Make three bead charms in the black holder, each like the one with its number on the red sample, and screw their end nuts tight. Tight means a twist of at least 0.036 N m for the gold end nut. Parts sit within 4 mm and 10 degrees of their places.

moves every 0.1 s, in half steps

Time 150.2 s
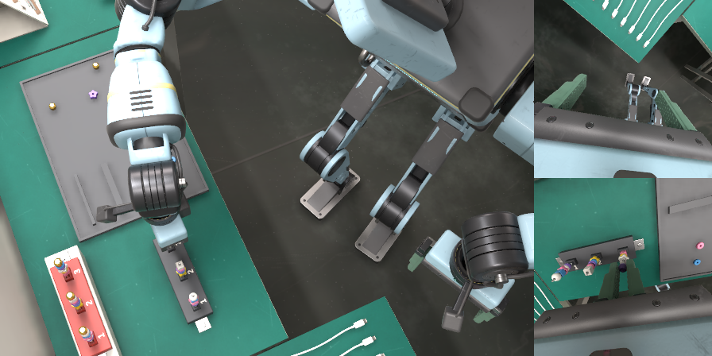C568 R468807348500600500457500590013e461740423 L579767313501600500422500563110e654704327

R500522502
R498518500
R498512500
R500508500500500500510
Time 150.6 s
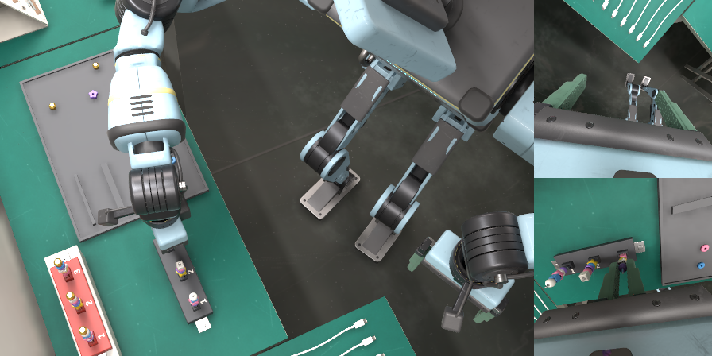C568 R467810348500600500457500590015e461742423 L579767313501600500422500563110e654704327

R500504500500500500508
hold
hold
R500496500
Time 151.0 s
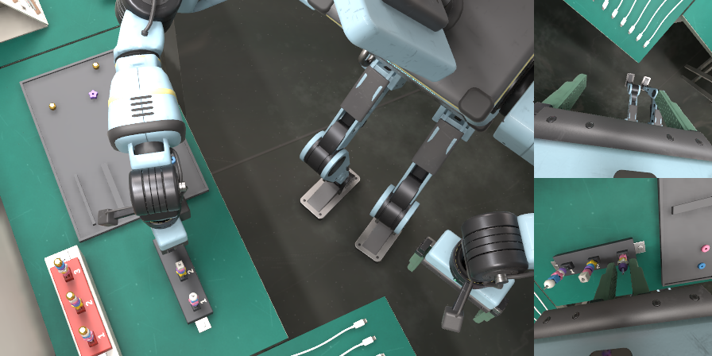C568 R467810348500600500457500590022e461742423 L579767313501600500422500563110e654704327

R500478500
R501460506
R500458535
R498472565
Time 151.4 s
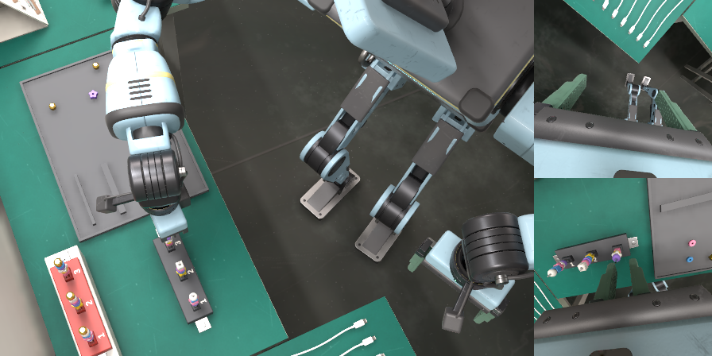C568 R467803353500600500457500590022e460738427 L579767313501600500422500563110e654704327

R494502589e466482578
R494528599
R496538600
R496542598
